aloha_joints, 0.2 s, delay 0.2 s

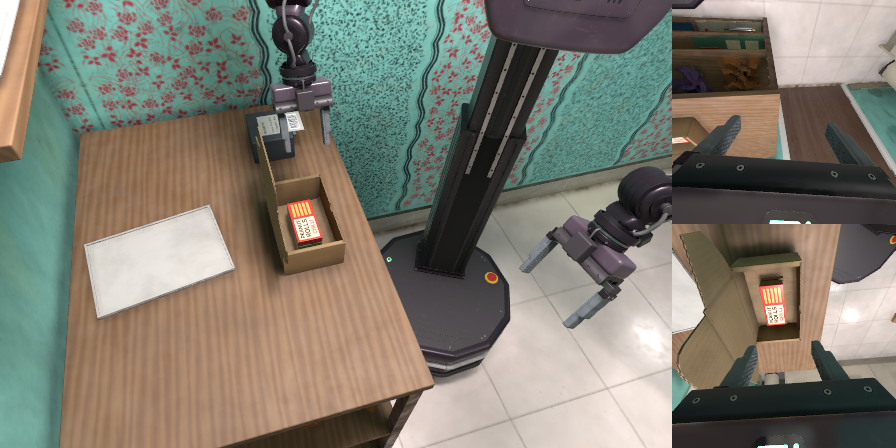R joints 5 122 -83 132 10 0 67, 207 -415 1045, 33 18 -93, -46 89 1, 69. L joints 1 18 -18 110 -60 -56 22, 447 52 1026, 38 -39 -84, 87 45 19, 110. Torso joints 945. Base. Camera 885 -239 1684, -60 -10 -79, -19 98 3
[0.011, 0.314, -0.311, 1.925, -1.054, -0.976, 0.385, 1.00, 0.081, 2.134, -1.449, 2.295, 0.166, 0.002, 1.162, 0.63, 0.945, 0.000, 0.000, 0.000]

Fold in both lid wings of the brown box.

[0.010, 0.315, -0.310, 1.926, -1.055, -0.974, 0.385, 1.00, 0.081, 2.134, -1.447, 2.295, 0.164, 0.002, 1.162, 0.63, 0.945, 0.002, 0.003, -0.027]
